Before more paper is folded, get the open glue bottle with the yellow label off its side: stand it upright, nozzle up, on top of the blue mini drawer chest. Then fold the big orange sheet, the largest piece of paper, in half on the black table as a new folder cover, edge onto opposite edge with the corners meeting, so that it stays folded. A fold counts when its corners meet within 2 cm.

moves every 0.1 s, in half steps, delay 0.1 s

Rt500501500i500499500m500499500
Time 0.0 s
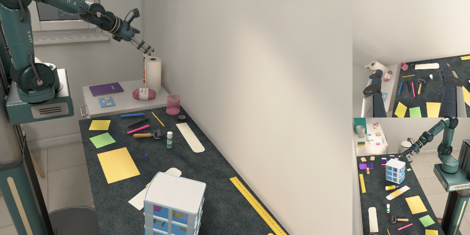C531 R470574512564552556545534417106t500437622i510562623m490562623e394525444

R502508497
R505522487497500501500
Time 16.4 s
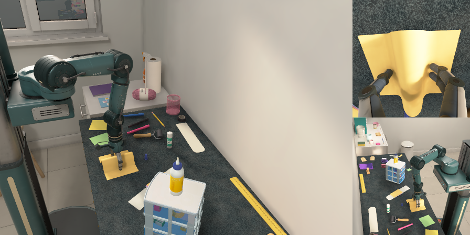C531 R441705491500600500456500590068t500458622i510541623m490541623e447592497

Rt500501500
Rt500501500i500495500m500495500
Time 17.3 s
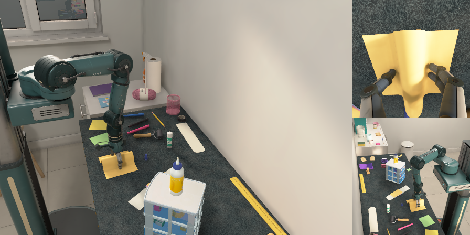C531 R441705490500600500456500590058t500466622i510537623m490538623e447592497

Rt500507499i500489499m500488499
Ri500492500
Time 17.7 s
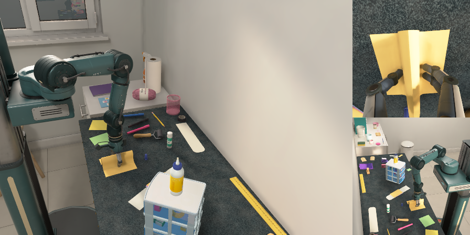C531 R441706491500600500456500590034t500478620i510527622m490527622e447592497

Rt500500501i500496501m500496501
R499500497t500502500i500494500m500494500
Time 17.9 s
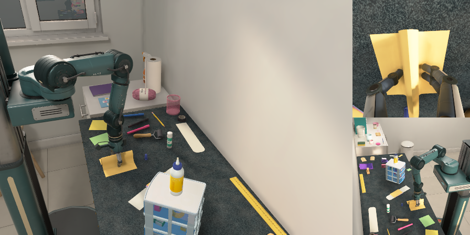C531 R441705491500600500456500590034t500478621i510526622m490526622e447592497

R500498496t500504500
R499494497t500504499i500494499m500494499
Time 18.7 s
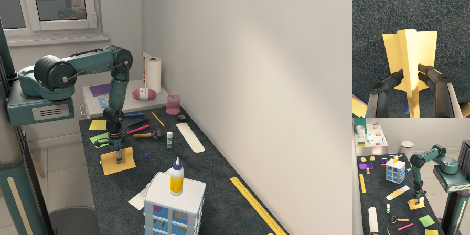C531 R441701490500600500456500590017t500485621i510516622m490516622e447588497

R500478500t500503500i500497500m500497500
R500482500t500503500i500497500m500497500
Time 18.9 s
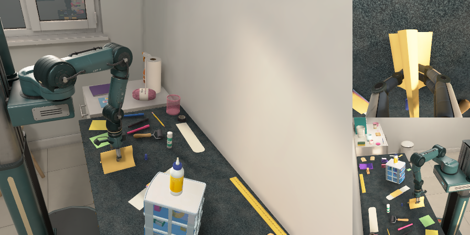C531 R441699490500600500456500590013t500487621i510514622m490514622e447586497

R498482499t500503499i500497499m500497499
R498484499t500503499i500497499m500497499
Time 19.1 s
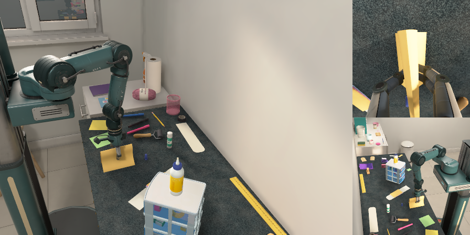C531 R441697490500600500456500590010t500488621i510513622m490512622e447584497

R498486499i500497500m500497500
R500488500t500502500
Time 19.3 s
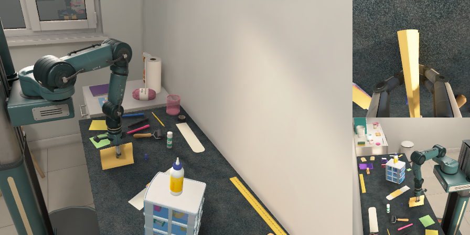C531 R441695490500600500456500590007t500490620i510511621m490511621e447582497

R498490499
R499494497t500502500i500498500m500498500
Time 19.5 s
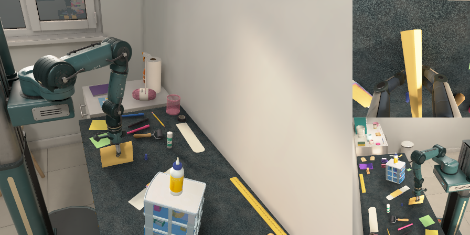C531 R441694490500600500456500590005t500491620i510510622m490510622e447580497

Rt500502500i500498500
Rt500502500i500498500m500498500
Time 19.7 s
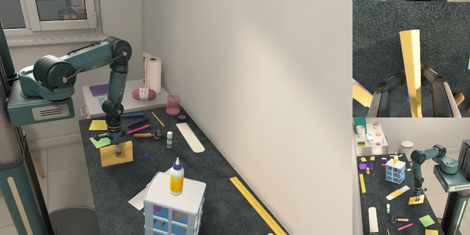C531 R441693490500600500456500590003t500492620i510509622m490509622e447580497

Rt500502500i500498500m500498500
Rt500502500i500498500m500498500
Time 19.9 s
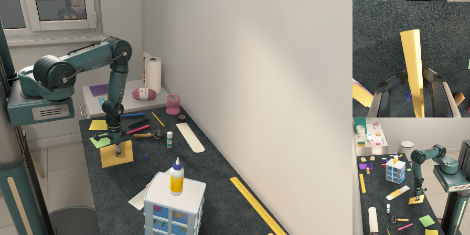C531 R441693490500600500456500590001t500493620i510508622m490508622e447580496

Ri500497499m500498499
Rt500503499m500497499
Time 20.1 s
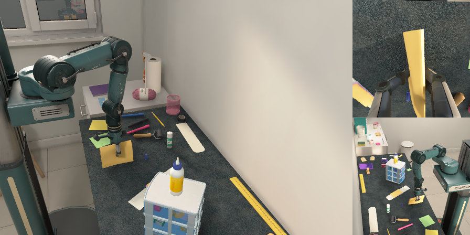C531 R441693490500600500456500590000t500493620i510507622m490507622e447580496

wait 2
R497500501498500499500
R496500502493500496500e487500513
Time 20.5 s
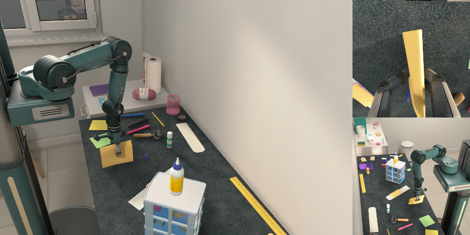C531 R441693490500600500457500590000t500493620i510507622m490507622e447580496

R497502505484500493500
R495502509475500487500
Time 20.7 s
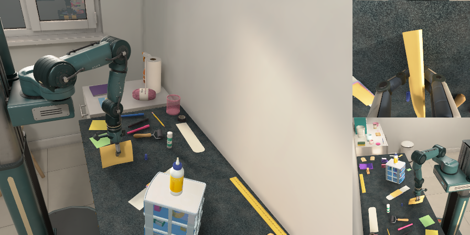C531 R441693490502600496457504590000t500493620i510507622m490507622e446580498

R493506512469500486500
R493508512469500486500
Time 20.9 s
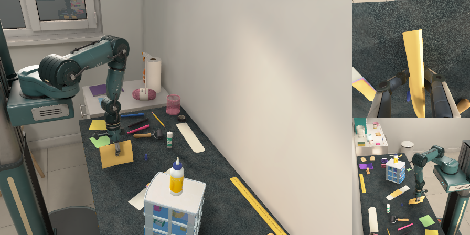C531 R441694491507599486457515589000t500493620i510507622m490507622e443581506

R493512512473500486500
R492516514478500487500
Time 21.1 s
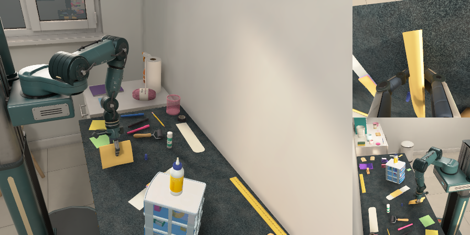C531 R440695493512596475458527586000t500493620i510507622m490507622e441584518

R490522513483500490500
R489526514490500494500
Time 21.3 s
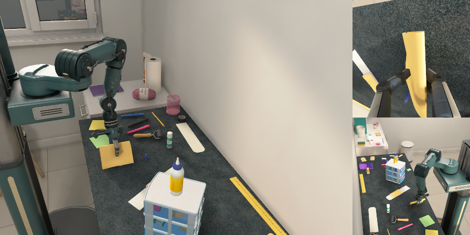C531 R439697494516593468459536584000t500493620i510507622m490507622e437588527

R492528514495500497500
R493526512
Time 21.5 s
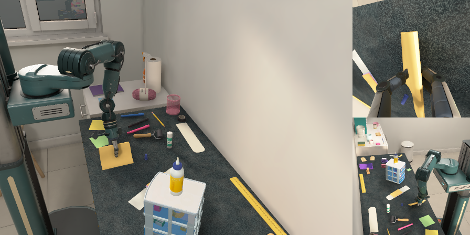C531 R438700496518592465460539583000t500493620i510507622m490507622e434593533

R495520509509500505500
R498512503523500512500
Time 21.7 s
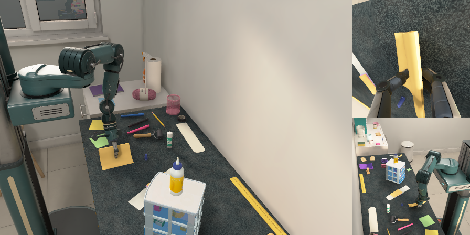C531 R438703497517592465460539583000t500493620i510507622m490507622e433596535

R500506496535500516500t500502499m500498499
R500504493538500518500t500498500i500502500m500501500e522472362
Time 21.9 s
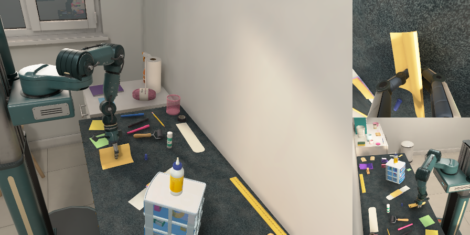C531 R438704498513596474458529586000t500493620i510507622m490507622e435595529

R499504495535500516500t500494501i500505501m500505501
R498502499527500514500t500493502i500506501e502490392
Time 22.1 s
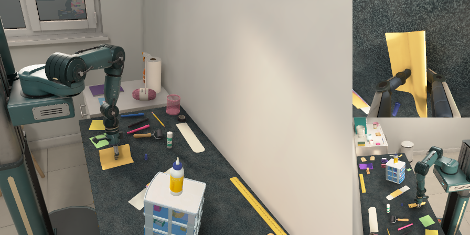C531 R438705498506599487457514589001t500492620i510508622m490508622e437592515

R500502500523500512500m500504501
R502502501522500511500e511502439
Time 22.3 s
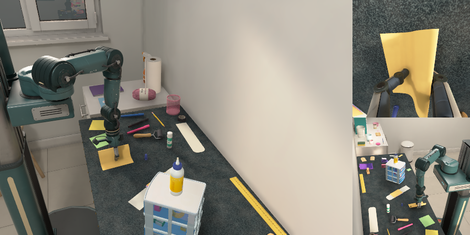C531 R437705498501600496456504590009t500488622i510512622m490511623e437591504

R500502500521500508500
R496504507517500510500t500498500i500501500m500502500
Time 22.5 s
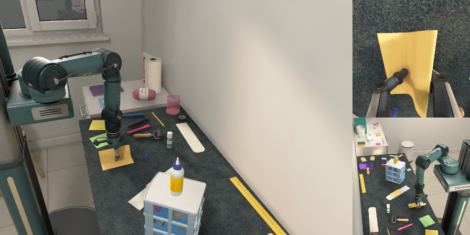C531 R437705498498600504456496590012t500486622i510513623m490512623e437591496

R494502510509500505500t500498500
R492504514500500500500t500494500i500506500m500506500
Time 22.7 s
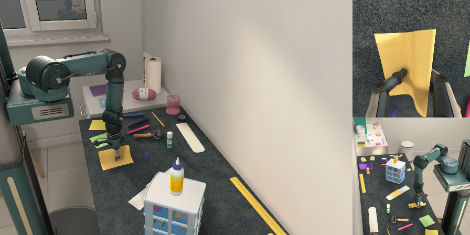C531 R437705499495599509457490589015t500484622i510513623m490513623e441591496

R492504514497500498500t500494500
R492504514t500492500i500508500m500508500
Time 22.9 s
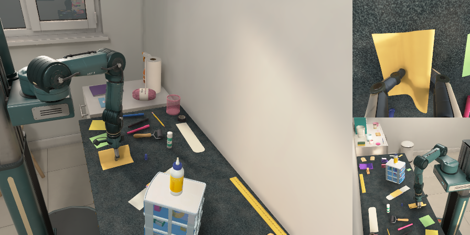C531 R437705500496600508457491590021t500480622i510516623m490516623e440591497

R492502514t500492500i500508500m500508500
R494502510505500503500t500492500i500508501m500508500
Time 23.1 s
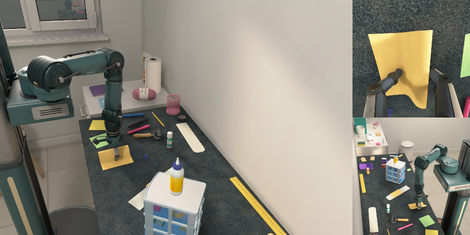C531 R436705501496600507457492590031t500475622i510520623m490520623e439591498

R496498507513500505500t500491499i500509500m500509500
R498496503522500511500t500491499i500508500m500508500
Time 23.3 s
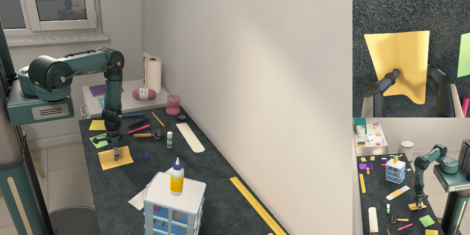C531 R435704503495599510457489590041t500470622i510525623m490525623e439591499

R498494499527500514500t500489499i500509500m500510500
R500492496530500513500t500490500i500508500m500508500
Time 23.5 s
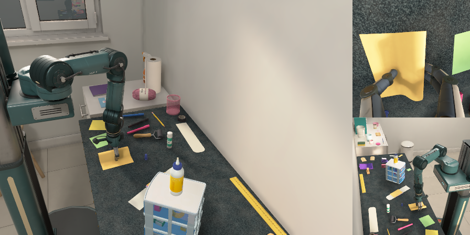C531 R435704503491598518457480588050t500465621i510530623m490529623e442591498

R502494492528500512500t500489500i500507500m500507500
R501494491523500512500
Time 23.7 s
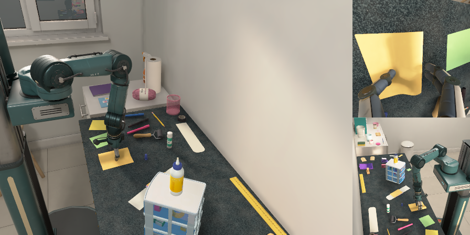C531 R435703503487595528458469586058t500463621i510534623m490535623e447591494

R501496494518500509500t500490501
R500500496511500504500
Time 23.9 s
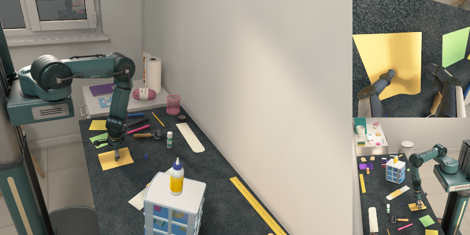C531 R435702503483592535460461583062t500461621i510537623m490537623e451592489

hold
hold
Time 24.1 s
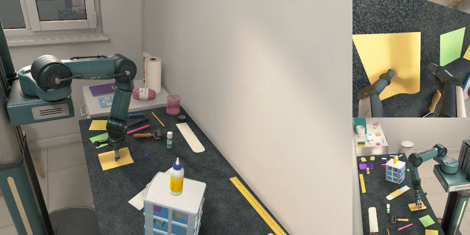C531 R435701503482591538460458582062t500461622i510537623m490537623e452593487

R500506496503498502500t500497501i500498500m500498500
R501506494507498504500t500500501
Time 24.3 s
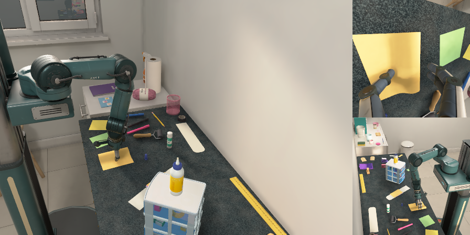C531 R435701503482591538460458582062t500461622i510537623m490537623e453593487

R502506492507500504500t500504500i500495500m500496500
R501506494507500504500t500502500i500497500m500497500
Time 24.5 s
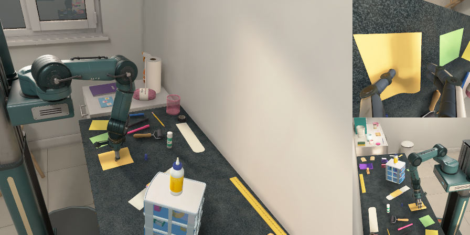C531 R436701502481590540460456580058t500463622i510536623m490536623e454593485

R501506494507500504500t500501500
R500506496508500502500t500504500i500495500m500495500
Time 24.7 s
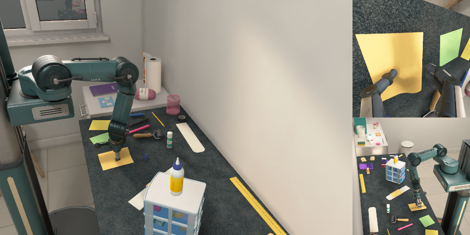C531 R436702501479589541461454580054t500466622i510534623m490534623e455594483

R500504496508500502500t500501501i500498500m500498500
R500504496507500504500t500504500i500496499m500496499
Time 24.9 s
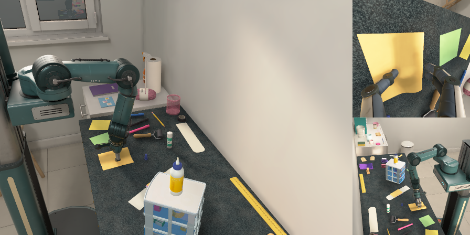C531 R436702500479588543461452578049t500469621i510532623m490532623e456595481

R500504496507500504500t500501501i500499500m500499500
R500504496506500501500t500504500i500496500m500496500
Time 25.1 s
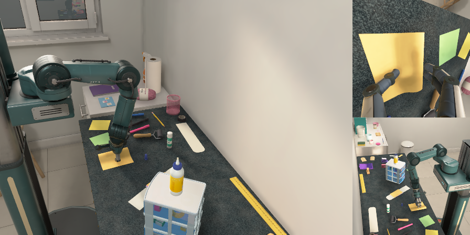C531 R436702500477586545462449577045t500471622i510531623m490531623e457596479

R500504500500500500500t500500501i500499500m500499500
R498504503491500495500t500504500i500496500m500496500
